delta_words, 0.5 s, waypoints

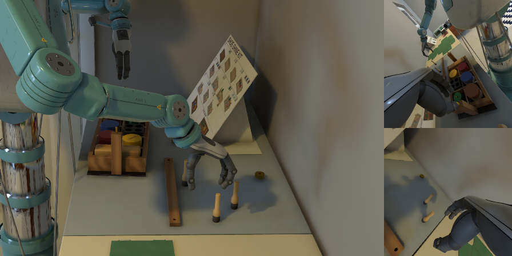R 71 667 1159, 0 100 0, 96 0 28, 59, tips 15 9 124, 24 83 125, 7 84 125. L -195 608 1729, 0 100 0, -34 0 94, 20, tips 15 -29 124, 24 -64 125, 6 -65 125. Base. Camera 800, 2 41 91, 100 -5 0

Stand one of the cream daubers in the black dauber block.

R right 0 tipaway 0 close 1t500500500i500499500m500500500 L left 60 down 81 away 54 ccw 5 open 1t500501500i500500500m500500500 B500500500
